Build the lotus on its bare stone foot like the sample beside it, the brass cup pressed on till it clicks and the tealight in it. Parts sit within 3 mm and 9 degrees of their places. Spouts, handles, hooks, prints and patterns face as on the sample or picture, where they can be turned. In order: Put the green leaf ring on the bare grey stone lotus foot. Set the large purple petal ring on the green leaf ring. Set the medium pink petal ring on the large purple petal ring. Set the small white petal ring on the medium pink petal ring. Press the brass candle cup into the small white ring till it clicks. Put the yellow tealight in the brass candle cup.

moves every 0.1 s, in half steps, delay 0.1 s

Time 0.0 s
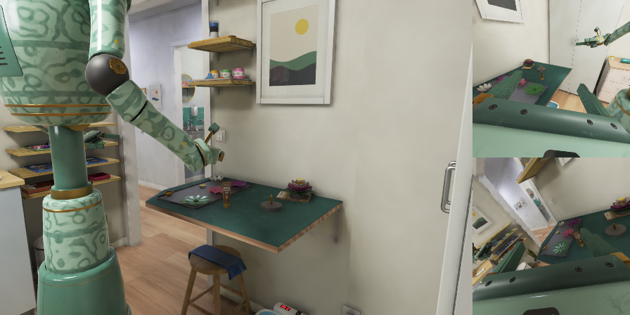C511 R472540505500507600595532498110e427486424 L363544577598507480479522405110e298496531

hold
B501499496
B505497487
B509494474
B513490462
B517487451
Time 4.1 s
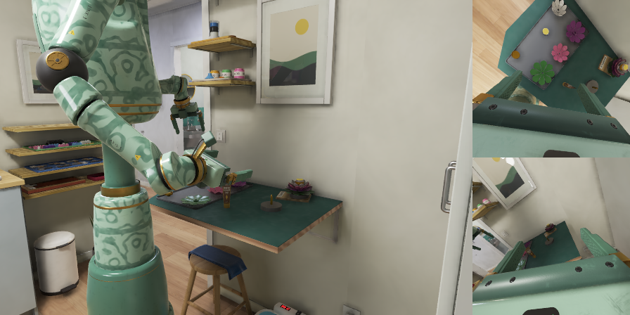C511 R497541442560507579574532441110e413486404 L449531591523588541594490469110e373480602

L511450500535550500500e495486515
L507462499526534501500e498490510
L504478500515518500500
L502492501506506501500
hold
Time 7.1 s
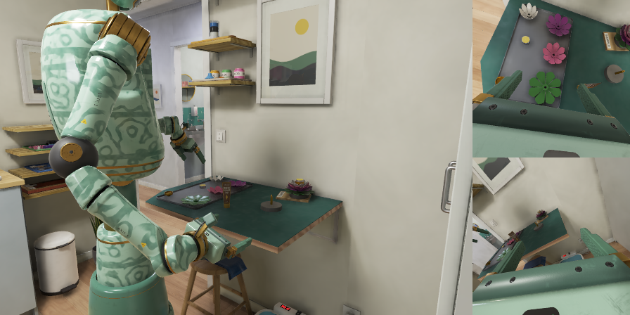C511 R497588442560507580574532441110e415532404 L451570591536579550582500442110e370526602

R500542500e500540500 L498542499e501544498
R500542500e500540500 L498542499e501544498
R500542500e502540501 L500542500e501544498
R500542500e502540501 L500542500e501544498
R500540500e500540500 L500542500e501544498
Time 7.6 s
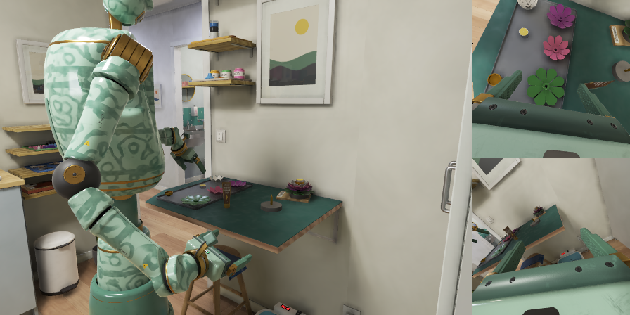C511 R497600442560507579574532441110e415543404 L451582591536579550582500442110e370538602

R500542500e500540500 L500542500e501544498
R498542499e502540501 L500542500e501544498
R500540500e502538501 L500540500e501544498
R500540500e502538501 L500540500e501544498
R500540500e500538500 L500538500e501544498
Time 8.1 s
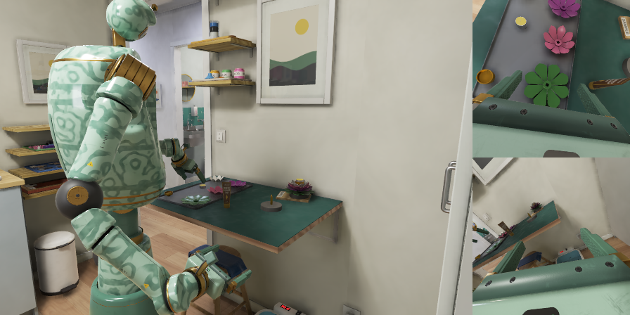C511 R497611442560507579574532441110e416554404 L451594591536579550582500442110e370550602

R500540500e500538500 L500538500e501544498
R500536500e498538499 L500538500e499544497
R499530502e495534496 L498532499e499544497
R499524502e495526496 L498522499e499536497
R500516500e498518499 L500514500e499524497
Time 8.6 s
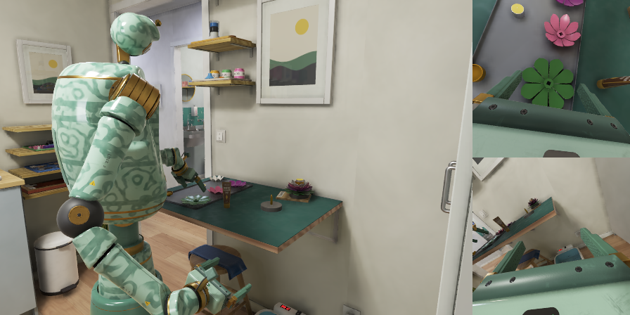C511 R497621442560507579574532441110e415563403 L451603591536579550581500442110e369561601

L500508500e500510496
hold
hold
R500502500
hold
L500500500500500500496
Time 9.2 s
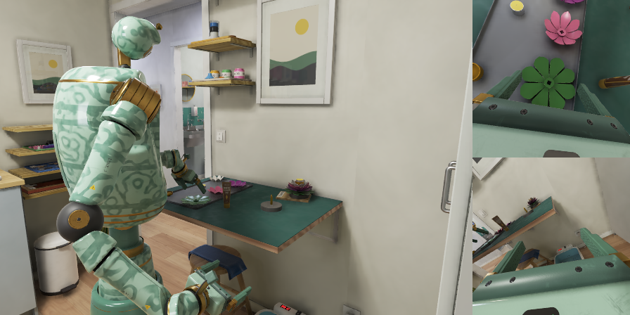C511 R497621442560507579574532441110e415564403 L451603591536579550582500442110e369562601

L501506503
L504514506500500500496
L506522507
L507526510502500501496
L507528510
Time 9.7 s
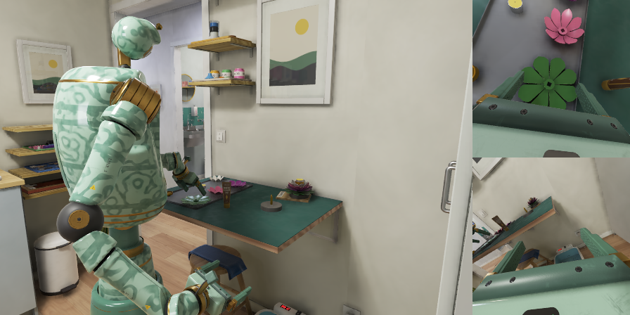C511 R497621442560507579574532441110e415564403 L452608592536578551582500442098e370562602

L504530506500502500496
L503528503
L501524503500500500496
L500518500
L501510498500500500496
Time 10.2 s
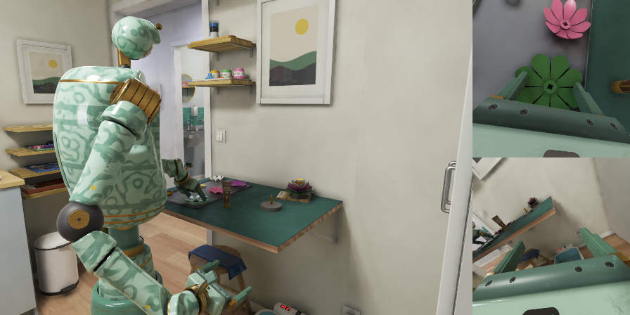C511 R497621442560507579574532441110e415564403 L453614593536578551581500442086e371562602

hold
L500506500497500501496
hold
L499506502499500502496
hold
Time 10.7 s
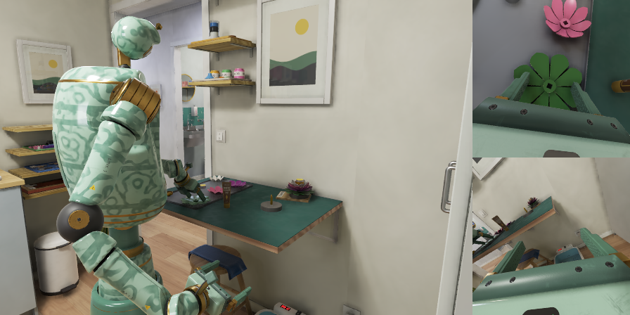C511 R497621442560507579574532441110e415564403 L453614593536579550581500442078e371562602

L499504502499500502496
hold
L501504503500500500496
hold
L500504500500500500496
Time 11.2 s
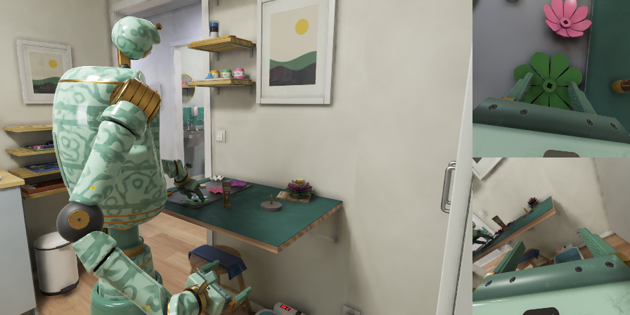C511 R497621442560507579574532441110e415564403 L453615593536579550581500442067e371562602

hold
L500504500499500502496
hold
L499502502500500500496
hold
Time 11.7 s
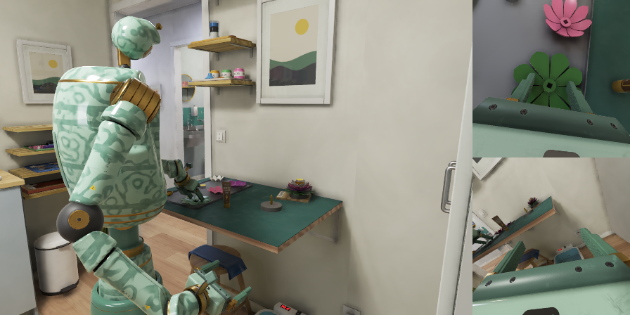C511 R497621442560507579574532441110e415564403 L453615593536579550581500442059e371562602

L499502502500500500496
hold
L500502500502500501496
hold
L500502500499500502496
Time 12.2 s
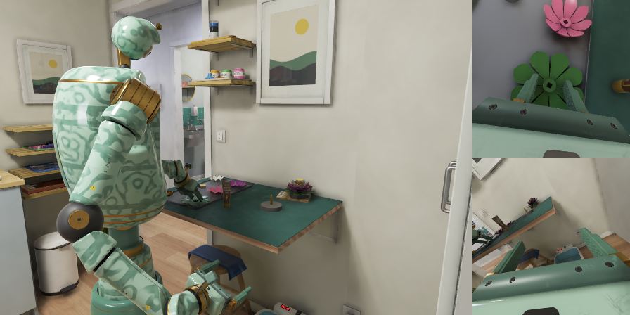C511 R497621442560507579574532441110e415564403 L453615593536578551581501442051e371562602

hold
L501500503500500500496
hold
L500500500500500500496
hold
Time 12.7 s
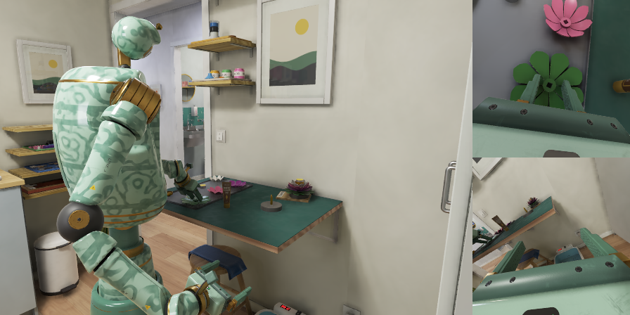C511 R497621442560507579574532441110e415564403 L453615593536579550581501442039e371562602

L500500500500500500496
hold
L500500500500500500496
hold
L500500500500500500496
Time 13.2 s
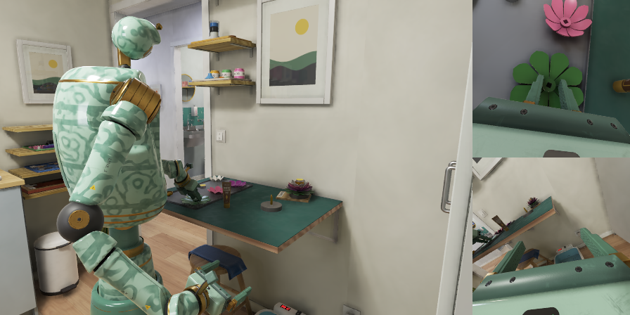C511 R497621442560507579574532441110e415564403 L453615593536579550581501441031e371562602

hold
L500500500500500500496
hold
L500500500500500500496
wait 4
L500488500
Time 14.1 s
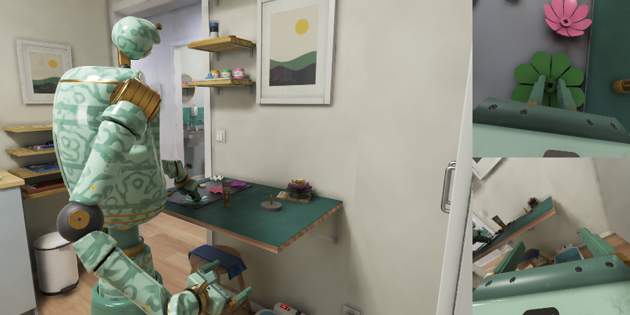C511 R497621442560507579574532441110e415564403 L453615593536579550581501441025e371562602

L499472502
L501454503
L507442508502502501500
L520434524502506501500
L532432541500510500500
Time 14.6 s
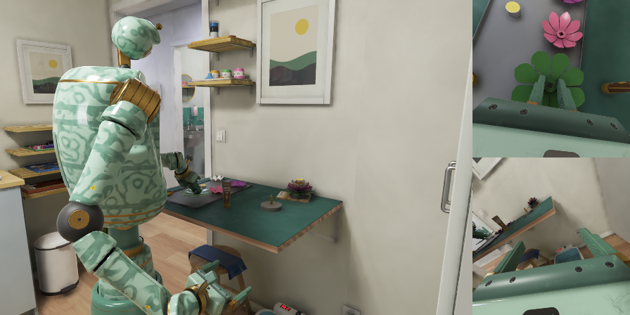C511 R497621442560507579574532441110e415564403 L455602596537579550580501440025e372561604

L542434552500514500500
L548436559500516500500
L556436560500518500500
L564440557501520498500
L576452550499522497500
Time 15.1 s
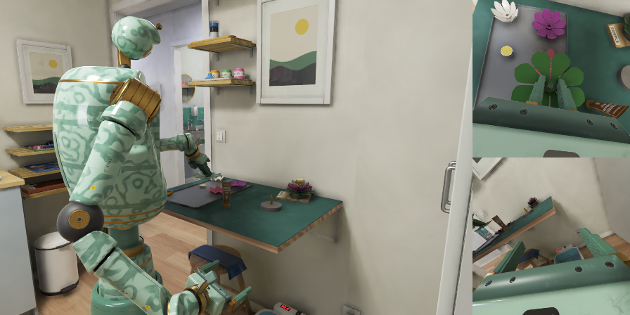C511 R497621442560507579574532441110e415564403 L469586611544579544569501428025e379550616

L586464538498526499500
L595482523500528500500
L602498508501528498500
L603510489501528498500
L600520472501528498500
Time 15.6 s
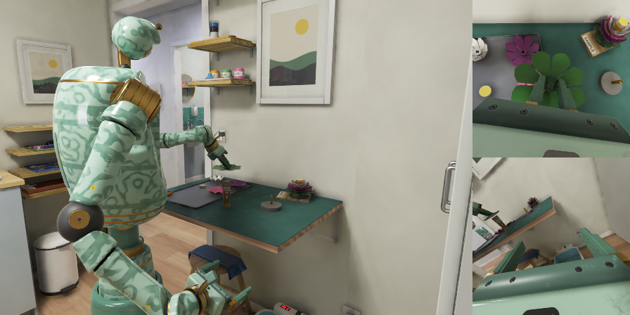C511 R498621442560507579574532441110e415564403 L495582616553579531549501413025e396548617

L593528458500526500500
L587532452500524500500
L578534447499520497500
L566532451499516497500e556516459
L548524462500512500500
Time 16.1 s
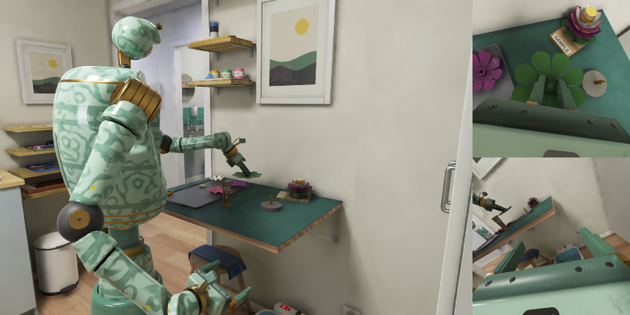C511 R498621442560507579574532441110e415564403 L518590604559579519531501405025e415552608

L529516476500508500500
L512510488
L501504494
hold
hold
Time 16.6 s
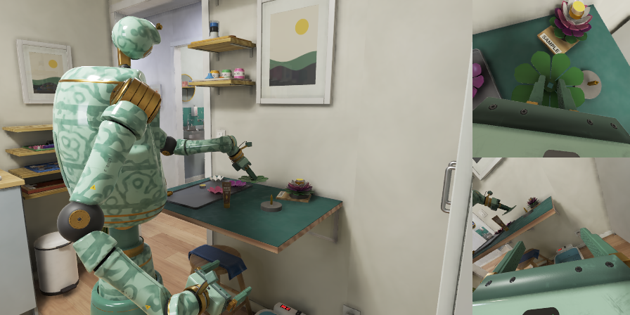C511 R497621442560507579574532441110e415564403 L522592601559579517527501404025e418552605

L506498492
L513494482
L523490464
L530490448
L541492433
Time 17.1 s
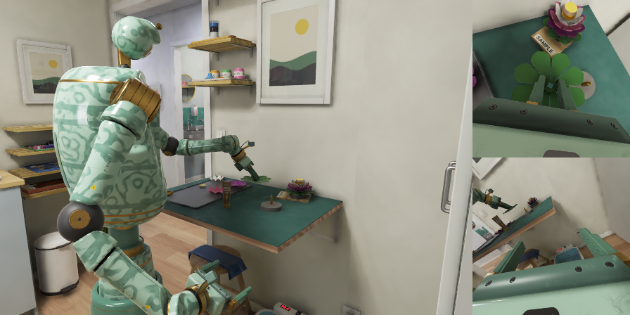C511 R498621442560507579574532441110e415564403 L526591594559579517527501404025e423553601

L547498425
L544510426
L539520432
L532528449
L523532464
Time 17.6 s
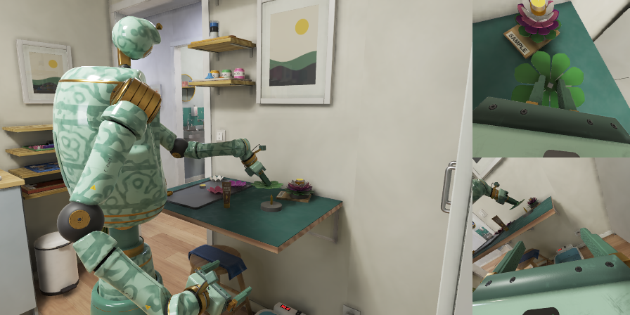C511 R498622442560507579574532441110e415564403 L538594575559579518527501404025e436553588

L512530479
L505522489
L501512494
hold
hold
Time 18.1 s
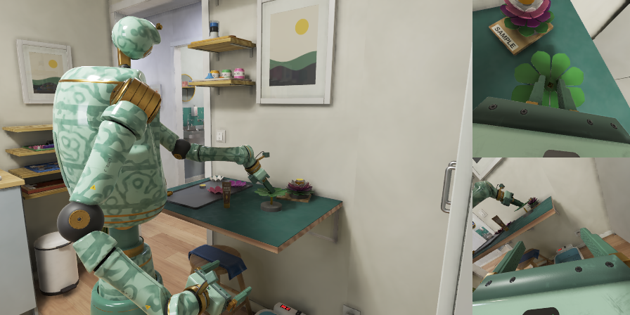C511 R498621442560507579574532441110e415564403 L539599572559579517527501404025e438553584

L499498502
hold
hold
hold
L499498502
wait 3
L503504497500496500500
L506510496500494500500
L503512497
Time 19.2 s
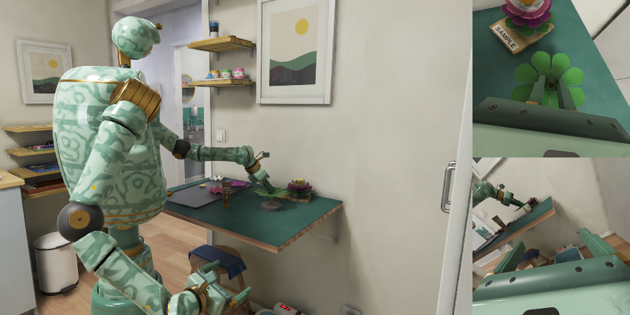C511 R497621442560507579574532441110e415564403 L540600572559579518529501404025e439553583

L501512498500498500500
L498512499
L498512499
hold
L500502500
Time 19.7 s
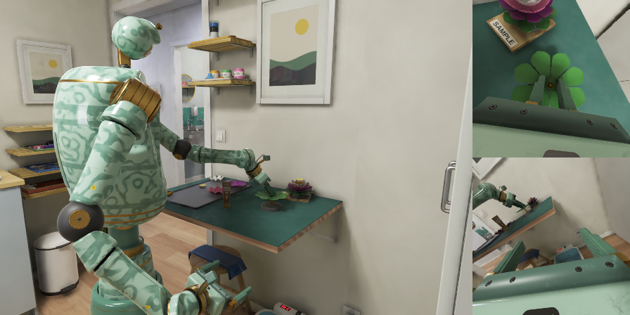C511 R498621442560507579574532441110e415564403 L540604572559579519530501405025e439553581

hold
hold
L500506500
L500516500
L498526499
L498530499
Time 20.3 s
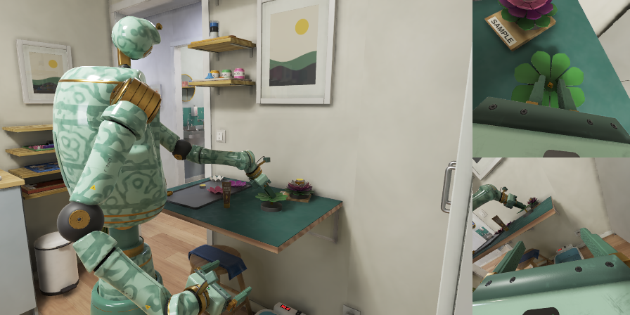C511 R498621442560507579574532441110e415564403 L540607572559579519530501405025e439553581

L498526499
L498518499
L500512500
L499506502500500500510
L499502502500500500506
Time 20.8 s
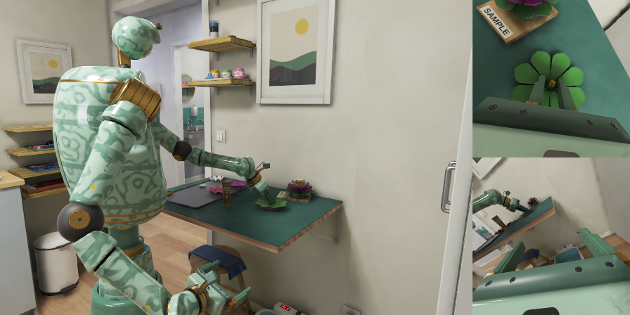C511 R497621442560507579574532441110e415564403 L540612572559579519530501405025e439554579

hold
hold
hold
hold
L494490499
L488478497
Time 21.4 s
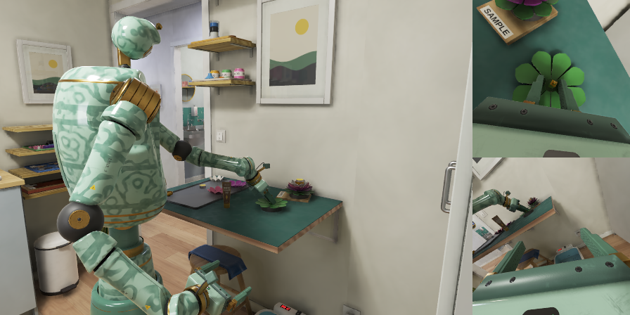C511 R498622442560507579574532441110e415564403 L540611572559579519530501405031e439554580

L483460494
L477448496
L476446514
L477452536500496500500e475504531
L478468565501494498500e473502536
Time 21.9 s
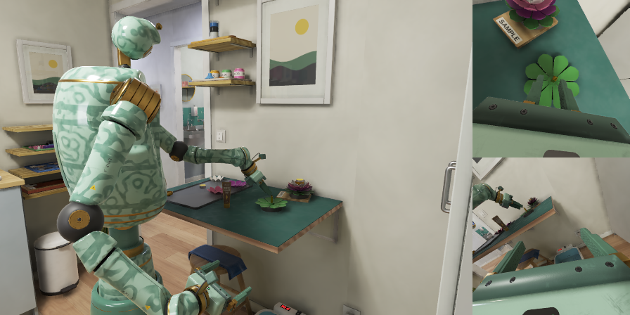C511 R498621442560507579574532441110e415564403 L534599574559578520531501405031e433556587

L479480587502494496500
L479488600502492496500
L479490605502492496500
L476492603502492496500
L470496601502492496500
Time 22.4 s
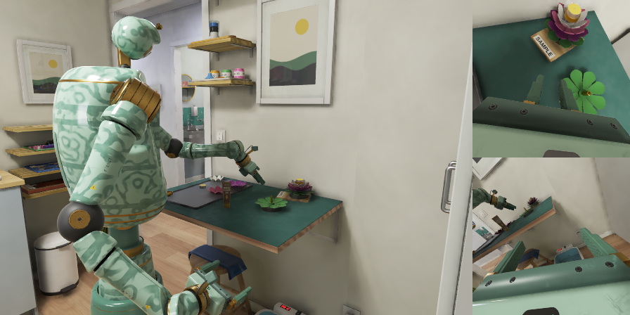C511 R498621442560507579574532441110e415564403 L528595603560576525539501408031e424553600

L463502597502492496500
L455504596502492496500
L450508592502490496500
L445512589502490496500
L442516586502492496500e444496527
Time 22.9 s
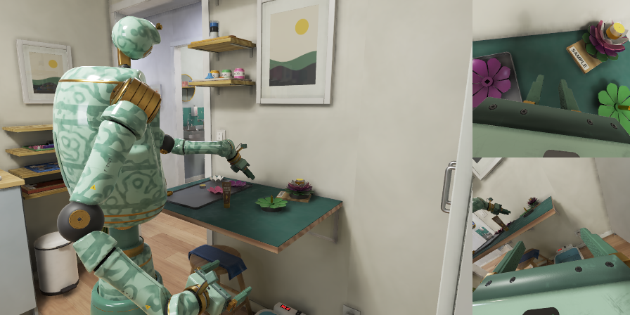C511 R498621442560507579574532441110e415564403 L516597627560574531545500411031e411550611

L439518582502492496500
L441520579501492498500
L444520576501494498500
L452524568501496498500
L460524559
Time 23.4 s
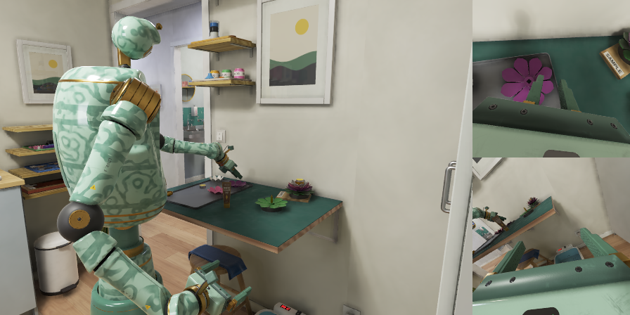C511 R497621442560507579574532441110e415564403 L500604649560572535551500414031e398548617

L474520543
L485512528
L492506512
hold
hold
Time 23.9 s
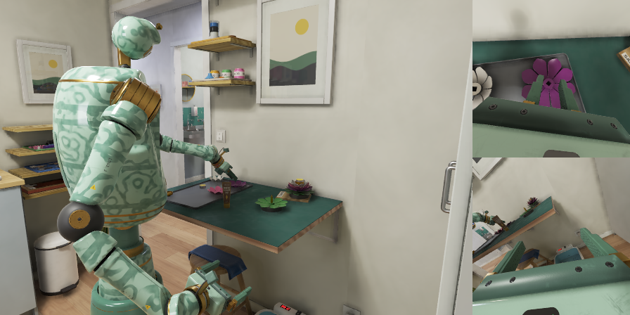C511 R498621442560507579574532441110e415564403 L497606654560572535551500414031e397546618

hold
hold
hold
L501500498
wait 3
L503508503501498498500
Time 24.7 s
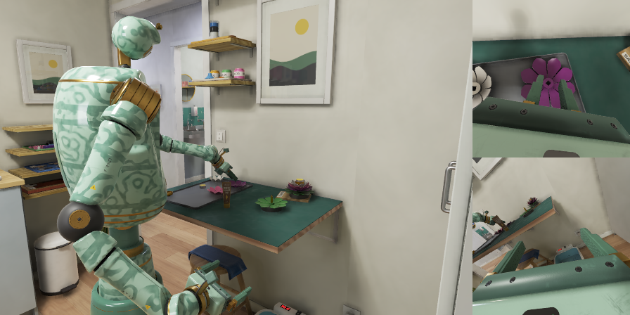C511 R497621442560507579574532441110e415564403 L497607654559572535551500414031e397546618

L508518506
L511528509
L511532509503500499500
L506528505
L502520501
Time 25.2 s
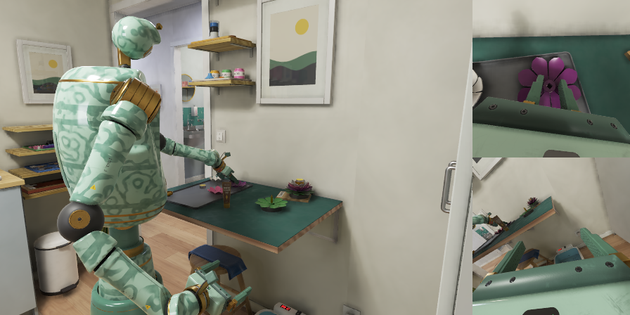C511 R498621442560507579574532441110e415564403 L500614656560571536551500414031e402549615

L499512502
hold
L500502500
L500502500500500500496
hold
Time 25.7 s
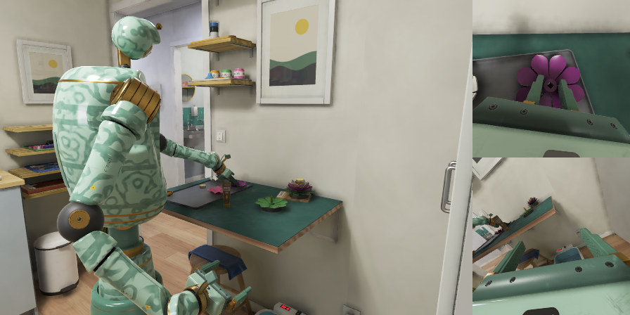C511 R497621442560507579574532441110e415564403 L500615656560571537551501414027e403550615

L499502497499500502496
hold
L500502500500500500496
hold
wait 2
L500488500
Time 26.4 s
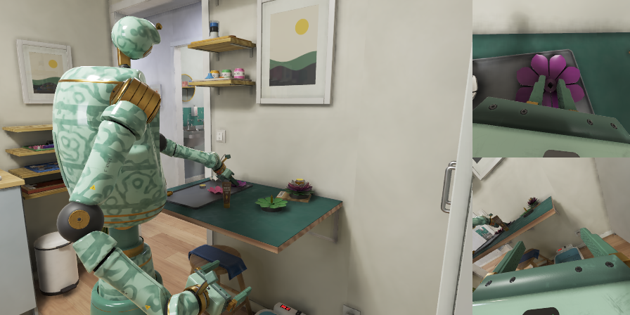C511 R497621442560507579574532441110e415564403 L500615656560571536551501414024e403550615

L501474498
L502454495501500498500
L506442487
L516444463500498500500e493500501
L529456441
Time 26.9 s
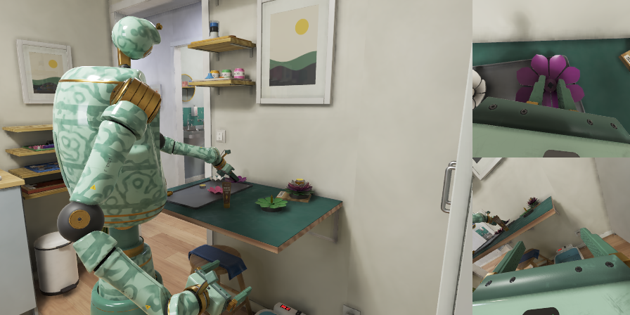C511 R497621442560507579574532441110e415564403 L501605654560571537552501414024e400548617

L537466422
L543470414500498500500
L542474411
L543476410500498500500
L545478410
